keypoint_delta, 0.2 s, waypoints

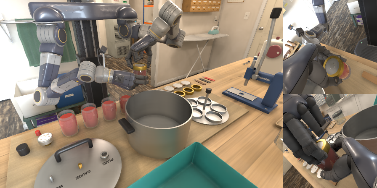R -4 288 652, 62 34 71, 75 0 -66, 56, tips 16 11 124, 23 80 125, 6 82 125, -10 42 56, -22 41 51. L -5 228 649, 0 100 1, 100 0 -1, 57, tips 16 -11 124, 24 -84 125, 6 -82 125, -10 -43 56, -22 -42 51. Base. Camera 450, 0 50 86, 100 0 0

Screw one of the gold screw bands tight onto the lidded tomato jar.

R500500500510499490488500509t501530494i499487498m499484497r500500501l500500500 L500499500486499495516500505t501470494i499517498m500514497r500501500l501501501 B500500500
